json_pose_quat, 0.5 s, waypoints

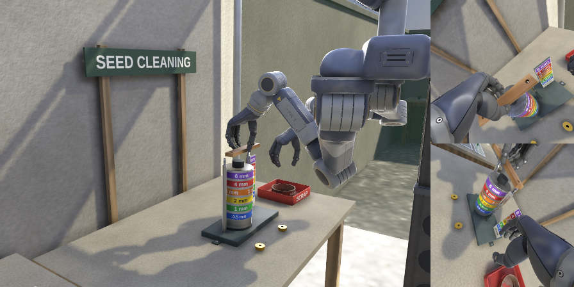R 382 -215 202, 0 0 -100, 71 70 0, 44, tips 15 17 124, 21 76 126, 4 76 125, -13 77 122, -27 79 109. L 442 -6 296, -1 0 -100, -99 10 1, 22, tips 15 -27 124, 21 -65 125, 4 -64 125, -12 -62 122, -28 -61 109. Base. Camera -139 1008 561, 55 -81 -21, -83 -56 0
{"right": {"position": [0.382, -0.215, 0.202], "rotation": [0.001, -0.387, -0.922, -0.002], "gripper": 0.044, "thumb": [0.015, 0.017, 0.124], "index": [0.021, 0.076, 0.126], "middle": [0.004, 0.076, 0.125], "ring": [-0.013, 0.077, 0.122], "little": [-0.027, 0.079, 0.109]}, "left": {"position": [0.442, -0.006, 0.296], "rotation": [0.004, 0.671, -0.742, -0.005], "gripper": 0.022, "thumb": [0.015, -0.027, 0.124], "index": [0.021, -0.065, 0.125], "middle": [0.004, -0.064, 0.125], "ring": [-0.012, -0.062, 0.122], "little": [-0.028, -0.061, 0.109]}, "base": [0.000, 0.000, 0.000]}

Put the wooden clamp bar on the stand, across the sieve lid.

{"right": {"position": [0.381, -0.215, 0.203], "thumb": [0.015, 0.016, 0.125]}, "left": {"position": [0.464, -0.006, 0.294], "rotation": [-0.001, 0.671, -0.741, 0.000], "gripper": 0.007, "thumb": [0.015, -0.055, 0.115], "index": [0.020, -0.049, 0.120], "middle": [0.005, -0.056, 0.122], "ring": [-0.013, -0.057, 0.120]}}
